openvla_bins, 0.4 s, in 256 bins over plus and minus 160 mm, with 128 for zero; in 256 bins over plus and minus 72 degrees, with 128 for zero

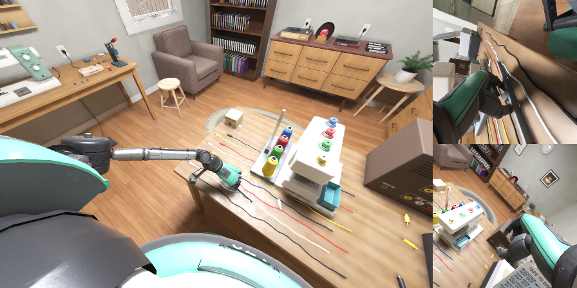R 479 9 110, 7 53 84, 34 -81 48, 18, tips 15 24 124, 15 70 125, 7 43 74, -10 40 66, -21 39 59. L 80 168 678, 35 28 89, -72 -53 45, 22, tips 15 -21 125, 15 -72 126, 6 -43 75, -10 -40 66, -21 -40 59. Base. Head 20 48. Camera 646, -2 -64 -77

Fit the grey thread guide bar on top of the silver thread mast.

128 128 128 128 128 128 48 128 128 128 128 128 128 128 128 128 128 128 128 128 128 128 127 128 128 128 128 128 15 127 123 128 128 135 127 128 128 128 128 128 128 128 128 128 128 128 128 128 128
